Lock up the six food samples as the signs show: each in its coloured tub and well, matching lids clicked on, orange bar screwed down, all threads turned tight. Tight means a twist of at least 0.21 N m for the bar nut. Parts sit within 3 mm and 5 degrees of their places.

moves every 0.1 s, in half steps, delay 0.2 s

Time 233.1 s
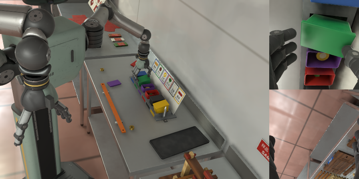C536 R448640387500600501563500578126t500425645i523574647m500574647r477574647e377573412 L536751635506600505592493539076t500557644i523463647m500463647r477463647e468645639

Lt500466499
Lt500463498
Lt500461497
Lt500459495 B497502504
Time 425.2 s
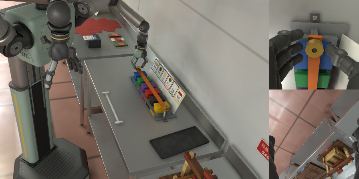C536 R448640452499600500549500587126t500425645i523574647m500574647r477574647e374573465 L533752672501600500585500552036t500528644i523475646m500474647r477475646e474642694

L498496499500382500500
L497498500500380500500
L498498499499384502500
L497498500499382502500
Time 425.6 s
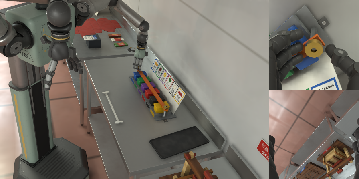C536 R448640452500600500549500587126t500425645i523574647m500574647r477574647e373573465 L533752672501600500503500600036t500528644i523475646m500474647r477475646e474642694

L498498499500382500500
L497496500500380500500
L496496499500382500500
L496498499500384500500
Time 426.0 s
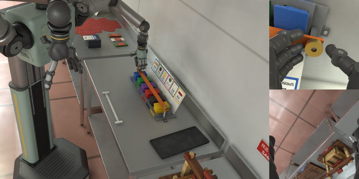C536 R448640452499600500549500587126t500425645i523574647m500574647r477574647e374573465 L533752672500600500431500573036t500528644i523475646m500474647r477475646e474642694

L498498499500382500500t500498500i500503500m500503500r500503500
Re503498500 L498498499500384500500t500494500i500505500m500505500r500505500e499508502
L497498500500406500500t500491500
L498496499498454499500t500496500i500505500m500505500r500505500
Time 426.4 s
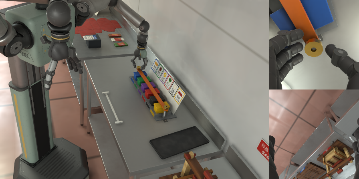C536 R448640452500600500549500587126t500425645i523574647m500574647r477574647e373573465 L533752672500600500400500494034t500527644i523476647m500476646r477476647e474643694

Lt500501500i500505500m500502500r500505500
Lt500497499i500501499m500503499r500501499
L498498499500500500500t500492497i500502499m500505498r500502499
Lt500487496i500503498m500507498r500503498
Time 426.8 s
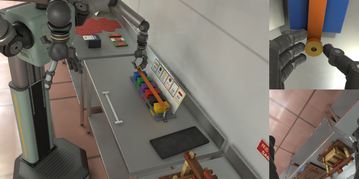C536 R448640452499600500549500587126t500425645i523574647m500574647r477574647e373573465 L533752672501600500407500463027t500523645i523482646m500478647r477482646e473643694

L497498500500526500500t500489496
L499498502501572498500t500489497i500504499m500508498r500504499
L500498500501606498500m500509498
L500498500500616500500
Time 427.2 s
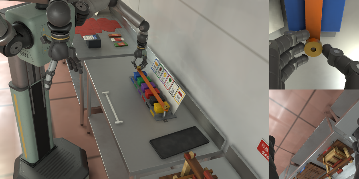C536 R448640452500600500549500587126t500425645i523574647m500574647r477574647e373573465 L533752672500600500400500497025t500521644i523485645m500478647r477485645e473643694

L500498500500618500500m500510497
L498498499501618498500t500489496i500501500m500511497r500501500
L498498499501618498500
L498498499500616500500r500501500
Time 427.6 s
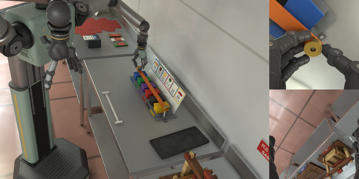C536 R448640452499600500549500587126t500425645i523574647m500574647r477574647e374573465 L533752672501600500426500567025t500520644i523487644m500478647r477487644e473642694

L497498497500618500500t500490497i500501500
L497498497500616500500
L497498497500618500500
L497498497501618498500e502506501
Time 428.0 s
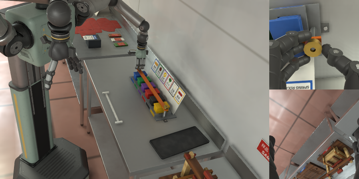C536 R448640452499600500549500587126t500425645i523574647m500574647r477574647e373573465 L533752672500600500516500599025t500520644i523488644m500478647r477487644e474642694

L495498496501614498500
L494498498500616500500
L494498498500616500500
L494498498501618498500
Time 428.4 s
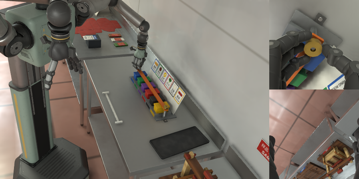C536 R448640452500600500549500587126t500425645i523574647m500574647r477574647e373573465 L533752672501600500579500561025t500521644i523488644m500478647r477487644e474642694

L494498500501616498500
L494498500501618498500
L494498500501614498500
L493500502501616498500
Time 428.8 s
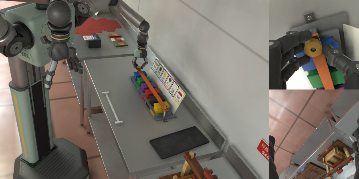C536 R448640452499600500549500587126t500425645i523574647m500574647r477574647e373573465 L533752671501600499594499467025t500520644i523488644m500478647r477487644e474641693

L494498500502618501500
Re504498501 L495498503502616501500e501508498
L495500503501614498500t500494498m500506499
L496498502500614497500t500499500m500500501
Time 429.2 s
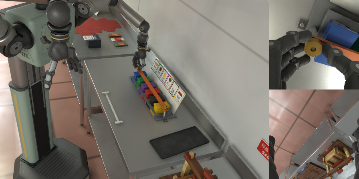C536 R448640452499600500549500587126t500425645i523574647m500574647r477574647e373573465 L533752671500600500544500410025t500521644i523488644m500478647r477488644e474641693

Lt500501500i500499500m500499500r500499500
L497500503500474500500
L497500503502412501500t500501500i500498500m500499499r500498500
L497498500500390500500t500501500i500498500m500498500r500498500
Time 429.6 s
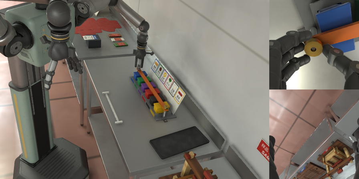C536 R448640452500600500549500587126t500425645i523574647m500574647r477574647e373573465 L533752671500600499507499400028t500522645i523487644m500477647r477487644e474641693

L497496500500390500500t500504500i500494501m500495500r500494501
L497498500500390500500t500505500i500491502m500497500r500491502
L498498499500390500500t500505500i500491502m500499500r500491502
L498498499499390502500t500503500i500493501r500493501
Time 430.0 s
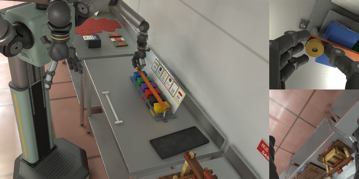C536 R448640452499600500549500587126t500425645i523574647m500574647r477574647e373573465 L533752672501600500578499438035t500526645i523482645m500474647r477482645e474641693

L498496499499390502500t500500499
L498498499500388500500t500499500
L497498500500392500500
L496498499500392500500i500499500e497508500
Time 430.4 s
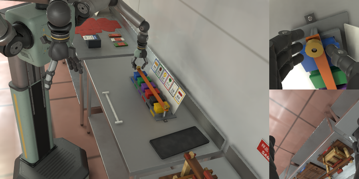C536 R448640452499600500549500587126t500425645i523574647m500574647r477574647e373573465 L533752672500600500599500516036t500528645i523476646m500474647r477475646e474641693

L496496499500390500500t500497500i500503500m500504499r500503500
L498496499500392500500t500495500i500504500m500506499r500504500
L497498500499416502500t500495500m500506500r500504500
L498498499500458500500t500495500i500504500r500504500
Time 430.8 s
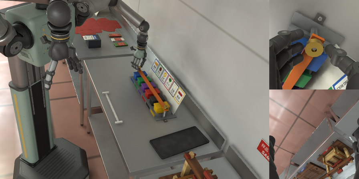C536 R448640452500600500549500587126t500425645i523574647m500574647r477574647e373573465 L533752672500600500549500587030t500525645i523478646m500477646r477478646e474642694

L497498500500490500500t500495500i500504500m500499500r500504500
Lt500499500i500499500m500501500r500499500
Lt500495499i500501500m500504499r500501500
Lt500491497i500503499m500507498r500503499
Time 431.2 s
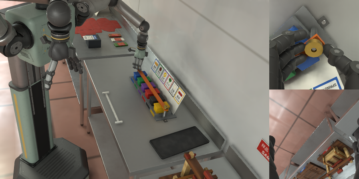C536 R448640452499600500549500587126t500425645i523574647m500574647r477574647e373573465 L533752672500600500540500592026t500522645i523481646m500478647r477481646e474642694

Lt500486494i500507498m500510497r500507498
L500498506495500503500t500479490i500510496m500514495r500510496
L502500510489500504500t500476488i500510496m500516494r500510496
L502498507493500502500t500472485i500510496m500522492r500511496
L500496503497500500500t500475486i500507497m500526490
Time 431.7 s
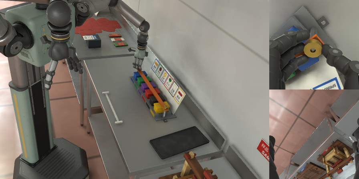C536 R448640452499600500549500587126t500425645i523574647m500574647r477574647e373573465 L533753673499600497540504592022t500517643i523488644m500477647r477488644e474642693

Lt500475487i500507498m500531489r500507498
Lm500533488
hold
Lt500476487i500502500m500534488r500502500
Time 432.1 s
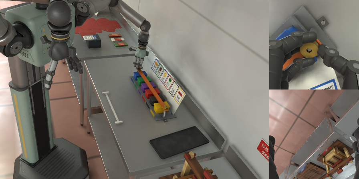C536 R448640453499600500549500587126t500425645i523574647m500574647r477574647e373573465 L534753673498600494539507592021t500513642i523497640m500474647r477497640e474642693

L497496497501504498500i500502500
L498496496501522498500m500535487r500502500
L500496497500542500500
L501496496500552500500
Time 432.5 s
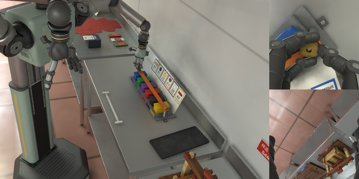C536 R448640452499600500549500587126t500425645i523574647m500574647r477574647e373573465 L534753673498600494545506589021t500512642i523500640m500474648r477500640e474642693

L500496494501556498500
L500496494501554498500t500475486i500501499m500536486
L498496493501554498500
L497496495501554498500
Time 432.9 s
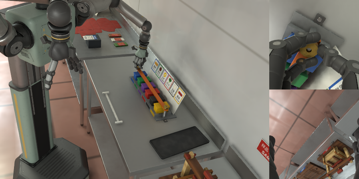C536 R448640452499600500549500587126t500425645i523574647m500574647r477574647e373573465 L535753673495600496579507561021t500512643i523501640m500473648r477501640e476644692

L497498495501554498500
L497498495501554498500
L497496495501556498500
L497498495501556498500
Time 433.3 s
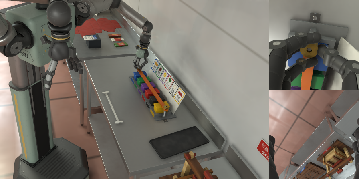C536 R448640452499600500549500587126t500425645i523574647m500574647r477574647e373573465 L535753672494600498595506530021t500513643i523501639m500473648r477501640e477644691

L495498493501552498500
L495496496501540498500
L497498500500500500500
L497498500
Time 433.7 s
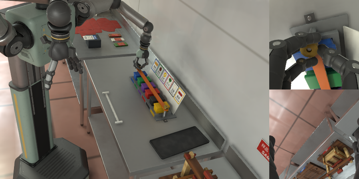C536 R448640452499600500549500587126t500425645i523574647m500574647r477574647e373573465 L535753672494600500600506496022t500513643i523501639m500473648r477501640e478645691

Lt500476487i500500501m500537485r500501500
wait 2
Lt500477488i500501500m500534487
Lt500488495m500518495
Lt500500499i500499500m500501500
Lt500501500m500499500r500499500
Li500498500r500498500
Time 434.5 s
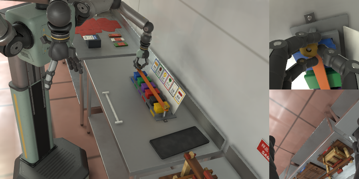C536 R448640452500600500549500587126t500425645i523574647m500574647r477574647e373573465 L535753672494600500600506502026t500515643i523500640m500471648r477501640e478645691

Lt500500499i500498500m500499500
Lt500501500i500498501m500499500r500497501
Lt500505500i500493502m500496500r500492502
Lt500512501i500482504m500494499r500481504
Lt500517501i500477505m500493499r500476505
Lt500512501i500480504m500496499r500480504
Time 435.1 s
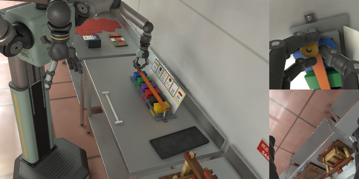C536 R448640452499600500549500587126t500425645i523574647m500574647r477574647e373573465 L535753672494600500600506501030t500517643i523496641m500469648r477496641e478645691

Li500487503m500499499r500487503
Li500493501m500502499
L494494500m500503500
L490488499i500498500m500503500r500498500
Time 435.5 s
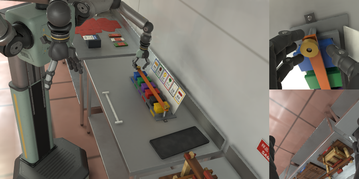C536 R448640452499600500549500587126t500425645i523574647m500574647r477574647e373573465 L535753672494600500600506501047t500530644i523473646m500465647r477473646e478645691

L488472498m500503500
L493452499m500503500
L496434499m500503500
L497422497m500503500
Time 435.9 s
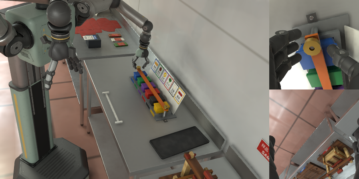C536 R448640452499600500549500587126t500425645i523574647m500574647r477574647e373573465 L534749672494600500600506501045t500530644i523472646m500468647r477471647e476642692

L497422497
L497430497
L497450500
L497478500
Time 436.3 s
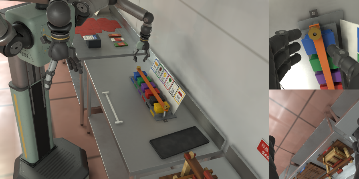C536 R448640452499600500549500587126t500425645i523574647m500574647r477574647e373573465 L534733671495600500600505501042t500530644i523472646m500471647r477471647e472638694

hold
hold
hold
hold
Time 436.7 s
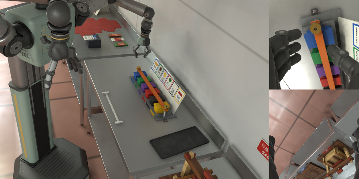C536 R448640452499600500549500587126t500425645i523574647m500574647r477574647e373573465 L534729672494600500600506501042t500530644i523472646m500471647r477471647e472638694

hold
hold
hold
hold
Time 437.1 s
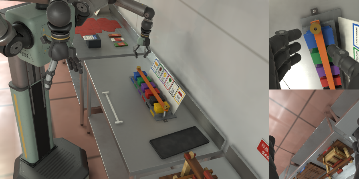C536 R448640452499600500549500587126t500425645i523574647m500574647r477574647e373573465 L534729672494600500600506501042t500530644i523472646m500471647r477471647e472638694

hold
hold
hold
hold
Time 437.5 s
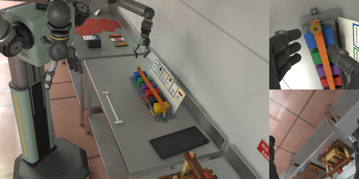C536 R448640452499600500549500587126t500425645i523574647m500574647r477574647e373573465 L534729672494600500600506501042t500530644i523472646m500471647r477471647e472638694

done
